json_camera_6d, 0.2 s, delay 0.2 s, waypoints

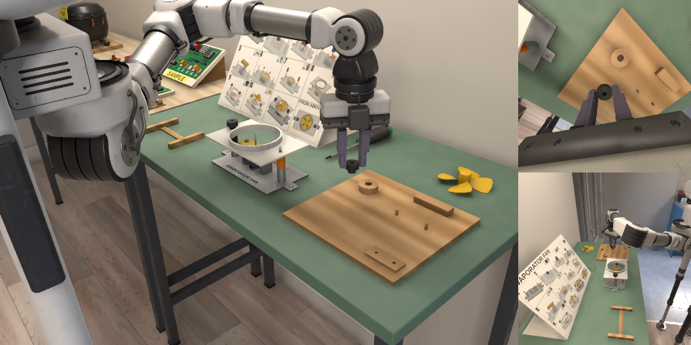R 167 -23 841, 6 87 48, 100 -7 -1, 24. Base. Camera 483, -6 -87 -48
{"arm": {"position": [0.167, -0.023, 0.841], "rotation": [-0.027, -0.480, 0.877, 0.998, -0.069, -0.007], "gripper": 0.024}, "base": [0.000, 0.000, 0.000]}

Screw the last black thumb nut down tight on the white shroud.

{"arm": {"position": [0.056, -0.083, 0.900], "rotation": [0.021, -0.483, 0.875, 0.998, -0.038, -0.045], "gripper": 0.018}, "base": [0.000, 0.000, 0.000]}
